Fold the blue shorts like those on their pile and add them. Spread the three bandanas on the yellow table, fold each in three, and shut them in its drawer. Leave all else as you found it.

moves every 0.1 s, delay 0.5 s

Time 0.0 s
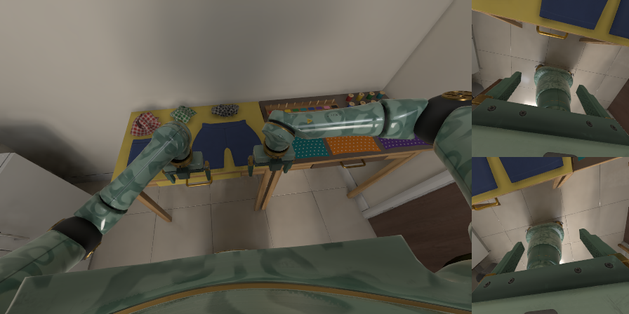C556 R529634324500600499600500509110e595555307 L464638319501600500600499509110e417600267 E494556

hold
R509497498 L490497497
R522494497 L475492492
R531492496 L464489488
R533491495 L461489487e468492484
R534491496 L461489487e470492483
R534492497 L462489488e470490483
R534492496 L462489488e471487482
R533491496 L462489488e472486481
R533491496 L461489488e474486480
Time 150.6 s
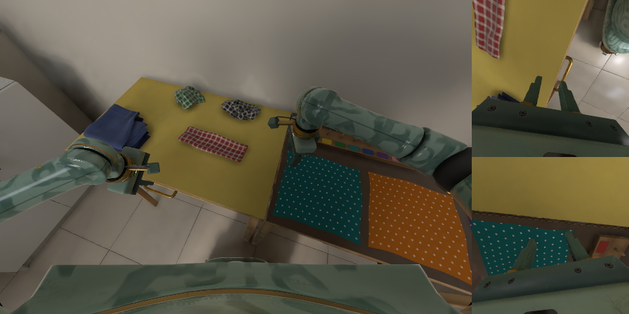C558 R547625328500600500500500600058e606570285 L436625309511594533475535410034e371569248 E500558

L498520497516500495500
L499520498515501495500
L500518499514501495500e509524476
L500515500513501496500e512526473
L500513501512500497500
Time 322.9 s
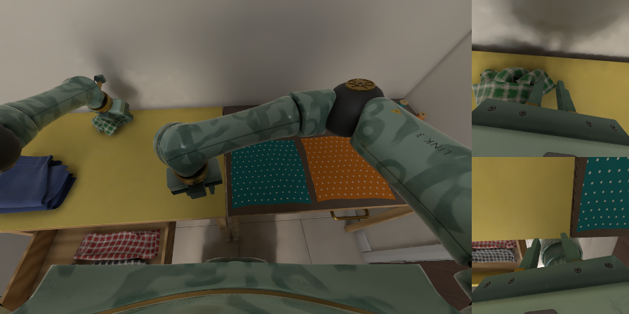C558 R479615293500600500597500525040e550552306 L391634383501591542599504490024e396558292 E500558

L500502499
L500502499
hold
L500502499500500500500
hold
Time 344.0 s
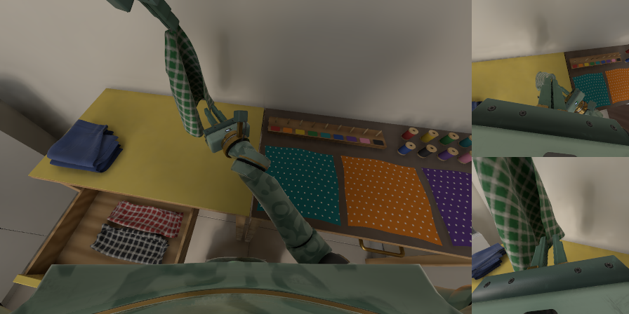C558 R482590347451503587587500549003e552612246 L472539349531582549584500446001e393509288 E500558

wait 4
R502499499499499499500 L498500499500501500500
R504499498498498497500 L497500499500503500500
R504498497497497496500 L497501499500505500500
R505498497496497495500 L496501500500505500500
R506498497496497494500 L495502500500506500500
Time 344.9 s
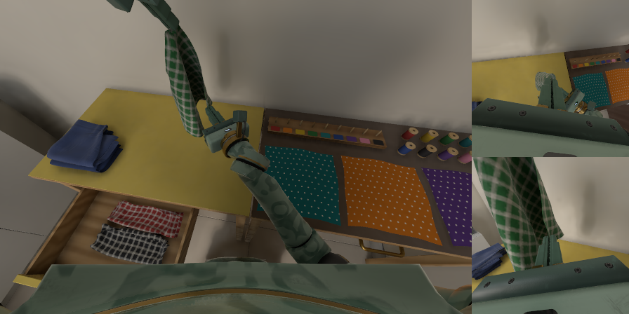C558 R482590347451503587587500549002e551612246 L472539349531582549584500446001e393509288 E500558

R507498497495496493500 L494503499500507500500
R507497496495495493500 L494503499500508500500
R507497496494495492500 L494503499500508500500
R508497496494495492500 L493504499500509500500
R508495496494494491500 L493504499500509500500
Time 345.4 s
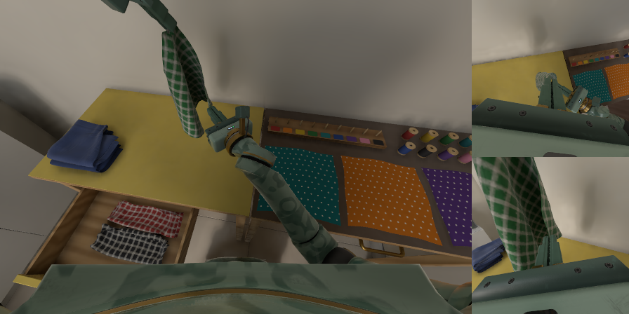C558 R484589346448510585585497553002e556611249 L471539349534582547581500441001e391511287 E500558

R509495496493494490500 L493504499500510500500
R509495495492494490500 L494505499500511500500
R509494495492494490500 L493506499500511500500
R510494495492493489500 L492506499500511500500
R510493495492493489500 L493507498500512501500e496504497
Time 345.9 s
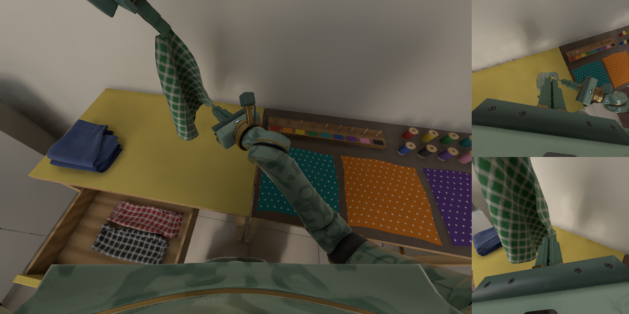C558 R487588344444524579580492559002e564609257 L468541349540582542573500431001e388516286 E500558

R509493495492493489500 L494507498500512501500e497504498
R509492495492493489500 L494507498500512500500
R509493495491493488500 L493509499500512500500
R509492495491493488500 L493508498500513500500
R509491495491493488500 L494508498500513500500
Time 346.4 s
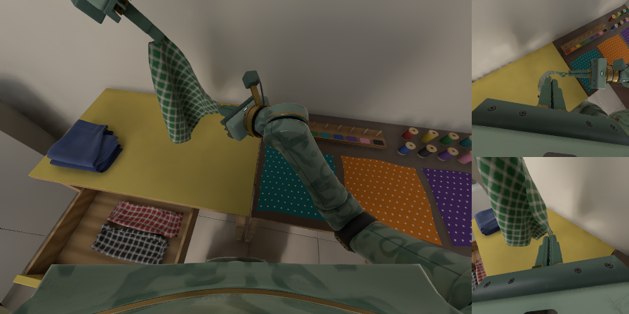C558 R493585342442546567570487570002e569604268 L464544349548582532556500417001e385521285 E500558

R509490495491492489500 L495509498500512500500
R508490495492492489500 L495509498500512500500
R507490495492493489500 L495509498500512500500
R507490495492493489500 L496509497500511500500
R507490496492493489500 L496509497500511500500
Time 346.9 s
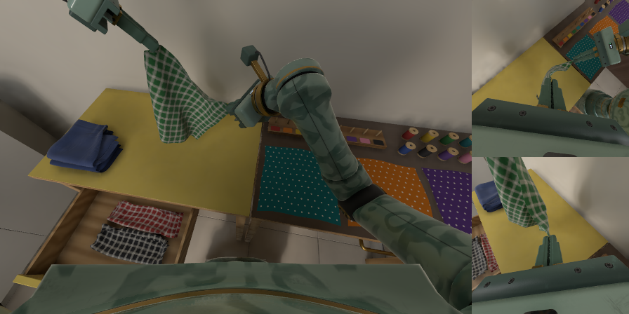C558 R498581339446567551557485580002e571594282 L460549348554582520536500407001e384524285 E500558

R506491496492494490500 L497508498500511500500
R505491496493494491500 L497508498500510501500
R505490496493494491500 L498508498501510501500
R505490496493495491500 L498508497501509500500
R504491497494495492500 L498508498500509500500
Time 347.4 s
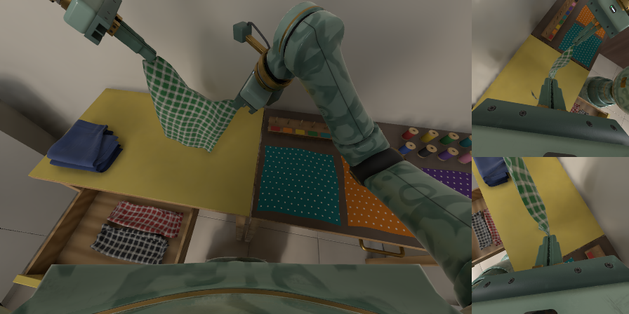C558 R502576337456584533543487589002e574578295 L457554347557582508514500401001e385528286 E500558

R503492497495495493500 L499507498500508500500
R503492497495495494500 L499506498500507500500
R503493498496496494500 L499505498500507500500
R502494498496497495500 L499504498500506500500
R502495498497497495500 L500504498500505500500
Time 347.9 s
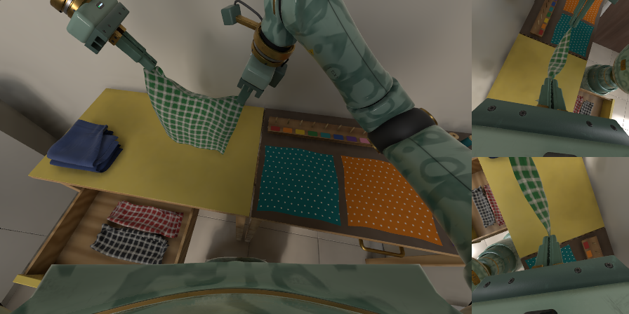C558 R505571335469594517532493595002e576561303 L456559346557582498495500400001e386531288 E500558

R502495499497497496500e500483503 L500503498500504500500
R501496499 L500502499
hold
hold
hold
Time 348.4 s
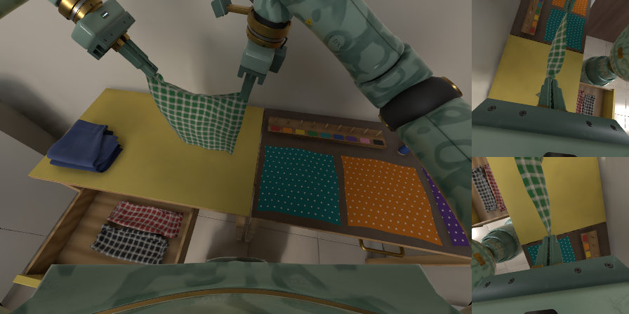C558 R506568334480598507524498597002e576550307 L455562345557582490482500402001e388533290 E500558

hold
hold
hold
hold
hold
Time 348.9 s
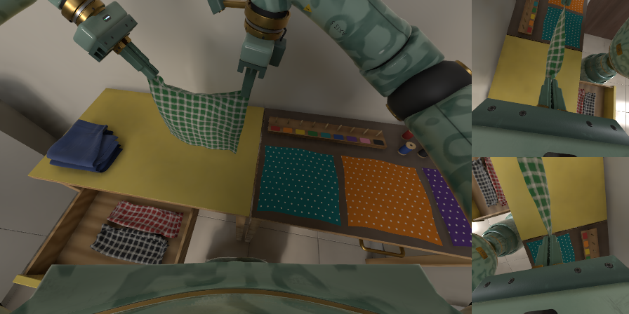C558 R507566334483598504521500598002e576545307 L455563345556582488479500402001e388533290 E500558

hold
hold
hold
R501501505 L501501504
R502503510 L502503510
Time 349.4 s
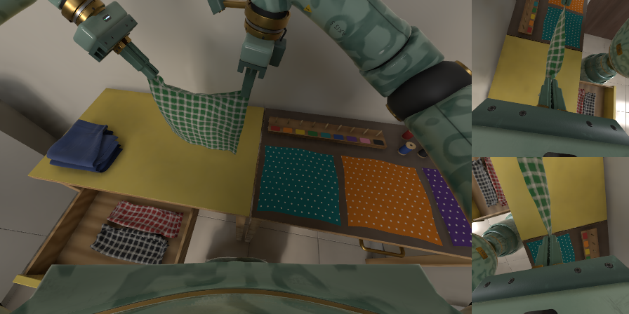C558 R507566334483598504521500598002e576545307 L455563345556582488479500402001e389533290 E500558

R504505516 L503505517
R505506520 L504507521
R506507524 L505508524
R506507526 L505508526
R507507527 L505508527
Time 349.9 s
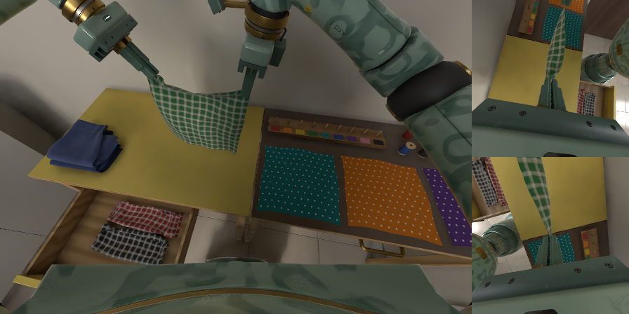C558 R507567335483598504521500598002e575545307 L455563346556582488479500402001e389533291 E500558

R506507526 L505508527
R506507525 L505507525
R505506523 L504507523e534503514
R505504518e492497501 L503505519e533502512
R503505512 L503507512e525502509
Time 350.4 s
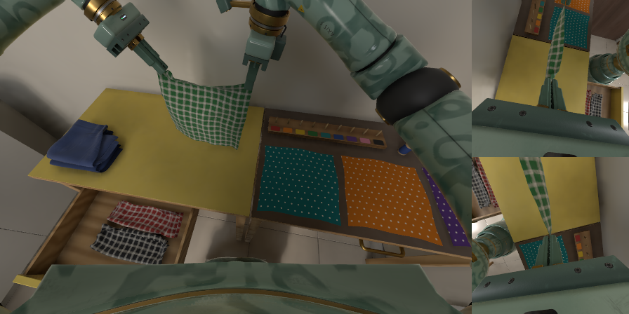C558 R509570346483598503521501598002e572548307 L457567357556582487478500402001e399535298 E500558

R501513503 L501514502e506511503
R499522494 L498522494e489520496
R497523486502500499500 L495523487501502502500e478521491
R496520480503500499500 L495521481502505504500
R496519477504500499500 L496520478503507505500
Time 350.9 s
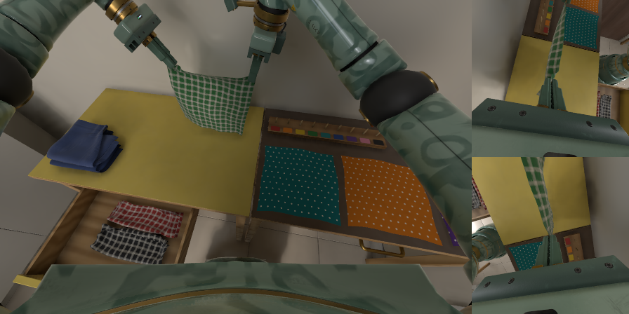C558 R512574359483598503521501598002e566549308 L460571370557581487479500402001e417535306 E500558

R496519478503500499500 L496519477503507505500
R495519478503500500500 L495519478502506505500
R496519478503501500500 L495519479502506504500
R496519478503500499500 L495520479502506504500
R496518479503500499500 L495519479502506505500
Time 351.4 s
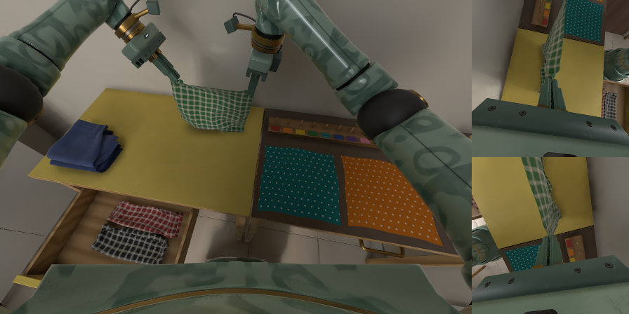C558 R512584355484598506522497598002e569557306 L459582367553584487476501403001e412544304 E500558

R495518479504500499500e503519490 L495519479502506505500
R496518479504500499500e502519489 L496519479502506504500
R496518479503500499500 L496519480503506504500
R496518480503500499500 L496518480503506505500
R496518480503500499500 L496518480502506505500
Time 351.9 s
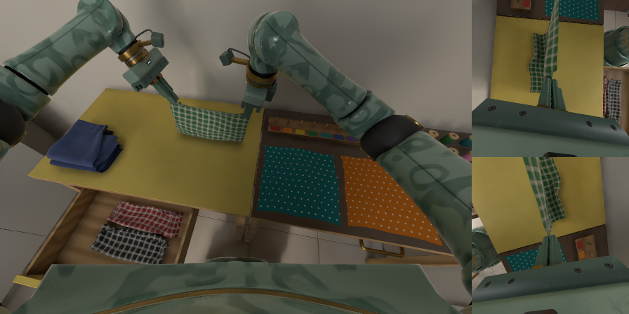C558 R509594344485598513522490597002e575567301 L456592355545588486464503407001e401551298 E500558

R496517480503500499500 L495518481502506504500
R496517480503501499500 L496517481502506504500
R496517481503500499500 L496517481502505504500
R496516482503500499500 L496517482502505504500
R496516482503500500500e499516487 L496517482502505504500
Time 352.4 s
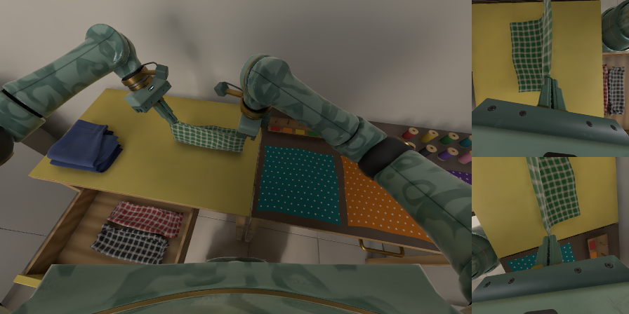C558 R507604333486597520522484596002e577577296 L454603345536592486454504411001e395556292 E500558

R496515482504500500500 L497516482502505504500
R497515482504500499500 L496515483502505504500
R497514483503501499500 L496515484502505504500
R497514483503500499500 L497515484502505504500
R497514484503500499500 L497515484501505504500
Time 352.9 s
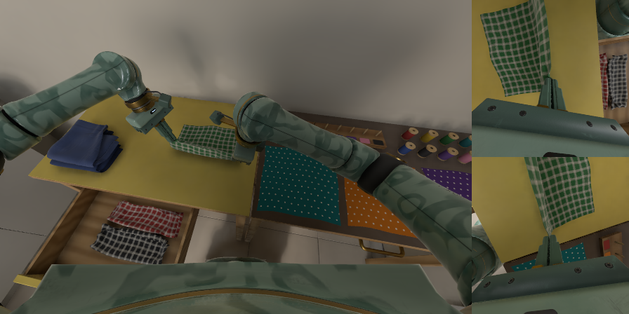C558 R504614323488596525523478595002e577584291 L452613335527595487445504417001e390560286 E500558

R497514485503500500500 L497514485501505503500
R497513485502500500500 L497514485502504503500
R497513485502500499500e496514485 L497513486502504503500
R497512486503500499500e495514484 L497513486502504503500
R497511486 L497512486501504503500
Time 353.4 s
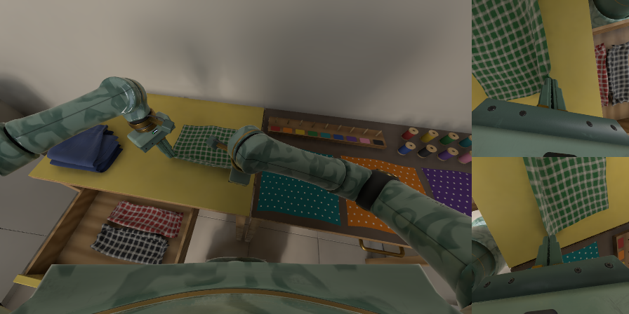C558 R503622313489594531523472593002e577591284 L450621326519597488437503422001e387563282 E500558

R497511487502501500500 L497512487501504503500
R498511488503501500500 L497511488502504503500
R498511488 L497511488502503503500
R498509489502500499500 L498509489501503502500
R499506493 L499506494
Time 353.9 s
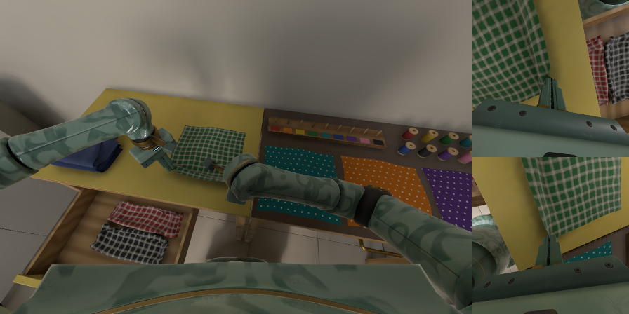C558 R501629306490593536523467592002e575597277 L448629318513599490431502427001e385566278 E500558

L500502498
hold
hold
R500501496493499501510 L500502500502500502500
R499501494487499501522 L500503500504500504500
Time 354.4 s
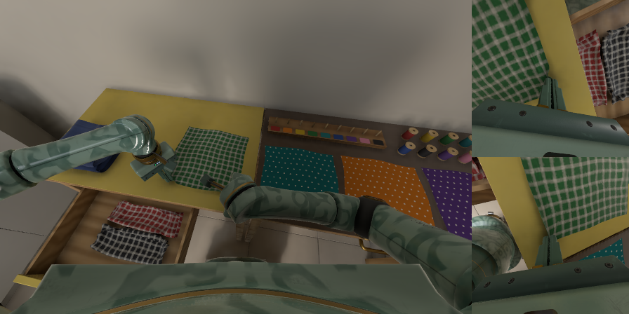C558 R499635300491591540523463590002e575600273 L447635312508599492427500432001e384569275 E500558

R498501492484499501500 L500504500505500506500
R497502490484499501513 L499505499506500505510
R498500491484499501500 L498505499504500503506
R498500491485499501500 L498503498
R499499493491499501500 L497502497500500501506
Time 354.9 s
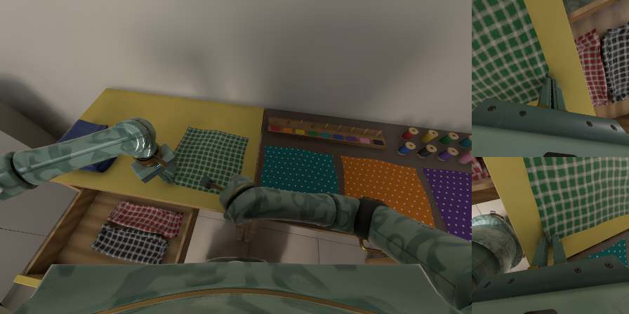C558 R499635299490593536523467592021e575600273 L447636311506600494426500432001e384569274 E500558

R499499494 L497502497500500500513
R499500493499500500500 L497502496
R499500493 L497502497500500500505
R499500493 L496502497
R499500493 L497502497499500501506
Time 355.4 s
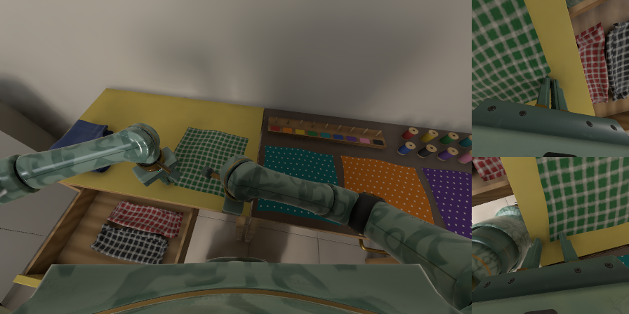C558 R498635294488599509522494597035e573599275 L446636311500600500426501432005e384570274 E500558

R499497493 L497502497
R499494493 L497501497
R499492493 L497495497
R499491494 L497488497500499500503
R501487498498500497500 L498481500500494500500
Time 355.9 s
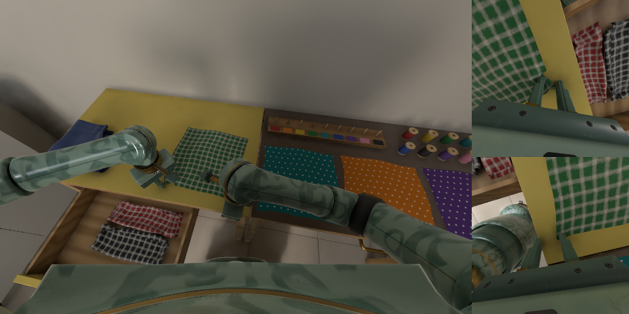C558 R498635291488599507522495598035e573599275 L445636310501600501426501432029e383569273 E500558

R503483501496500493500 L499479503500488500503
R504480503495500492500 L498479505500485500500
R503481504495500492500 L498481505500486500500
R502488502 L499488502500491500500
hold
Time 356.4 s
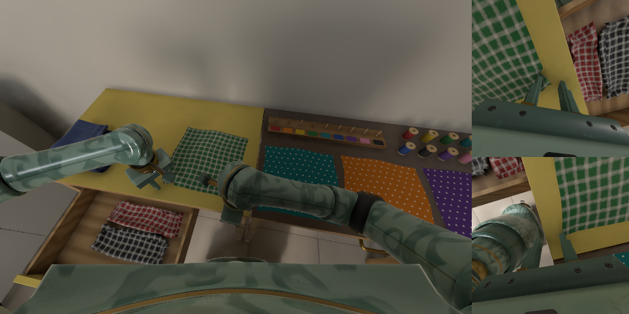C558 R497631287489599507522496598035e573599275 L443633308500600500428500431032e381567272 E500558

hold
hold
hold
hold
hold
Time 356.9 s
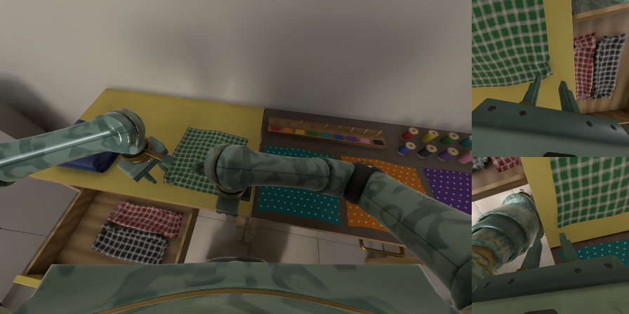C558 R499624289500600501521499598035e569588288 L443625310500600500443501418035e380563273 E500558

R499500500
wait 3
R502500510 L502499509500499500500
R504500522 L505499520500498500500
R506500532 L507499529500497500500
R507500538 L507500533500496500500
R507500543e499498502 L508499536500495500500
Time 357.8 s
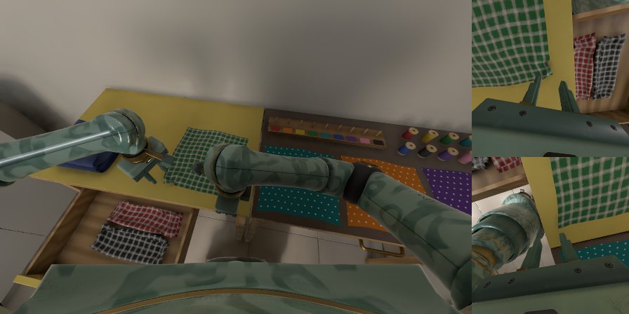C558 R499624289500600500521500598035e568588289 L443625310500600500444500417035e380563273 E500558

R507500546e496499502 L509499539500495500500
R508500547e493498503 L509500542500495500500
R508500548e491496504 L509501542501494500500
R508500548e488495505 L509500541501493500500
R507501546e486494506 L508501539501493500500
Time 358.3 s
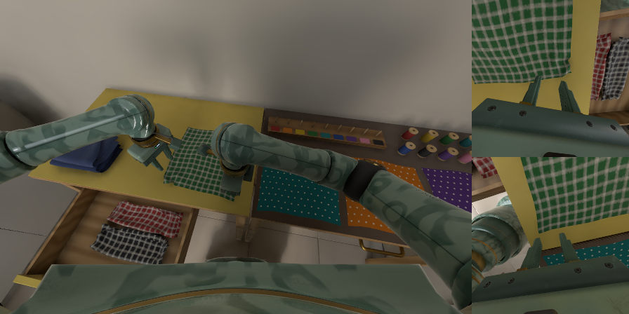C558 R501624301500600500521500598035e570587289 L445625322500600500447500415035e386564280 E500558

R507502542e486492507 L508501536501493500500
R506502538501500500500e486491507 L507502533501493500500
R505502532 L506502528501493500500
R504503527 L505503523501493500500
R503503521 L504503518501493500500
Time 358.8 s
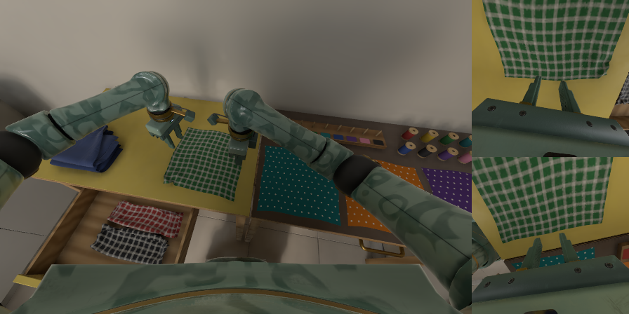C558 R505624326500600499521501598035e566585291 L450625343500600499456499410035e400565292 E500558

R503503517 L502503514501494500500
R501504511 L502503509501495500500
R500504507 L501504505501495500500
R500506503 L501506502501496500500
R500508501 L500509500
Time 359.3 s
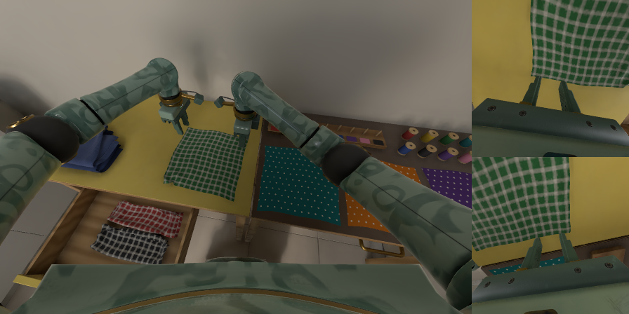C558 R508626347500600499521501598035e559580295 L454627361500600499470499405035e414564300 E500558

R500512500 L500512500500499500500
R500515499 L500513500
R500513499 L501512499
R500509500 L500509499
R500507500 L500507500
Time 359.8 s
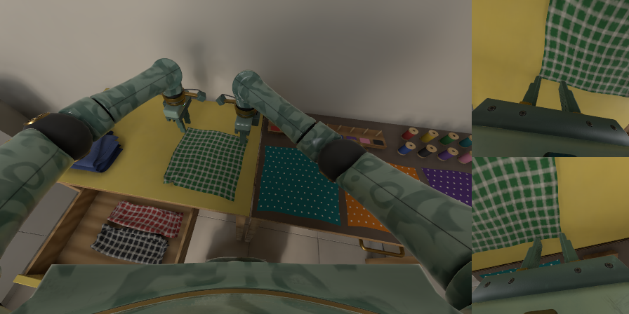C558 R509629351500600500521500598035e556578296 L455630365500600500478500402035e420564301 E500558

R500507499 L500507500
hold
L500503499
hold
hold
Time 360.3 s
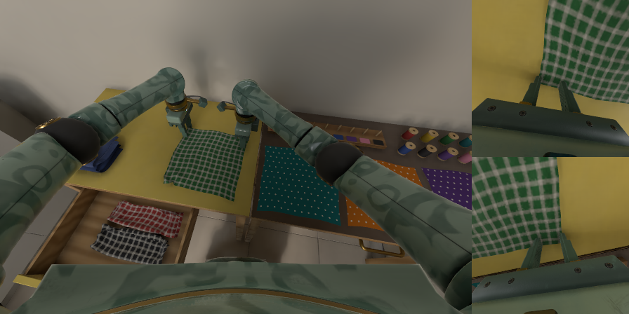C558 R509636351500600500521500598035e555579295 L455636365500600500479500402035e422567301 E500558

R500504499500500500496 L500503499500500500495
R500504498500500500490 L500503498500500500490
R500504497 L499503497
R500504497500500499497 L499503497500500500497
R500504497500500500490 L499503496
R500504497500501500497 L499503497500500500497
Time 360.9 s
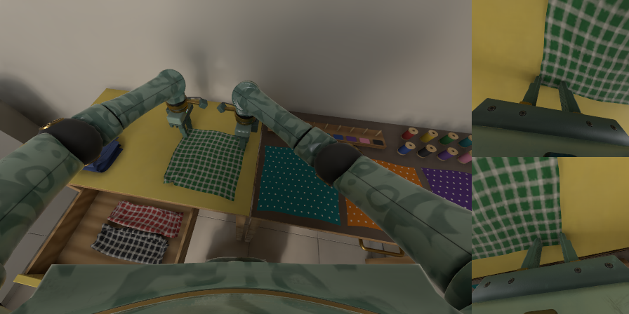C558 R509637352500600500521500598035e555580296 L455637365500600500478500402035e423567301 E500558

R501504497500501500506 L499503497
R501504497500500500497 L499503497500500500497
R500504496 L499503496
R500504497500500499496 L499503497500500500496
R500504497 L499503497
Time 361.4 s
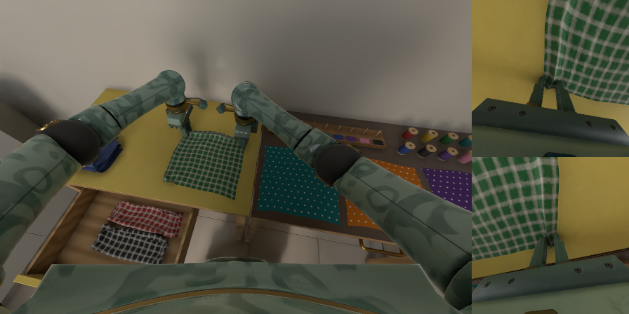C558 R509637351500600500521500598017e555580295 L455637364500600500478500402019e422568301 E500558

R500504497500500500497 L499503497499500500497
R500504496 L499503496
R500504497499500500497 L499503497500500500497
R500504496 L499503497
R500504497500500500506 L499503497500500500506
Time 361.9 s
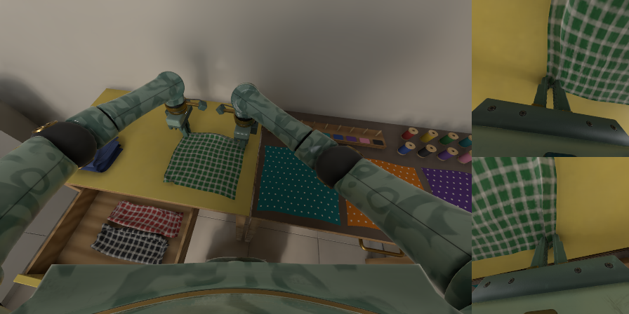C558 R508637350500600500521500598012e555581295 L454637363500600501478501402012e420568300 E500558

hold
L499503498
R501504498499500500495 L499503498499500500495
hold
hold
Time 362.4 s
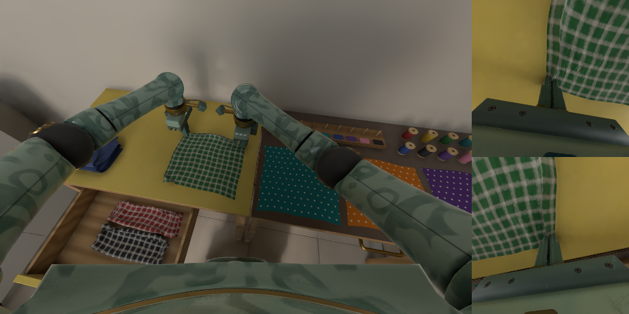C558 R508636348500600500521500598002e556582294 L454637362500600501478501402002e419568299 E500558

hold
hold
hold
hold
hold
hold
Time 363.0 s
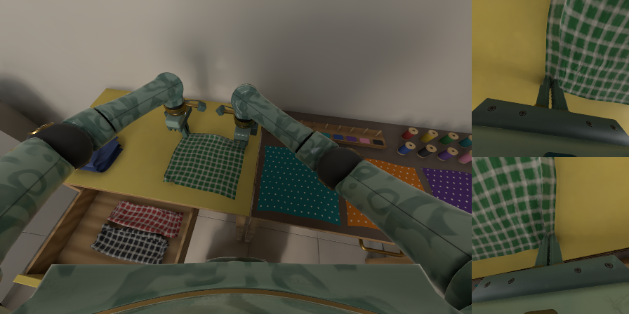C558 R508636348499600500521500598002e556582294 L454637361500600500478500402006e418568299 E500558

hold
R500498498 L499497499
R500493496 L499492497
R500488495 L499487496
R500486493 L499486493
R498487491 L499487491
R497489490 L498489489
R498491488 L497490488
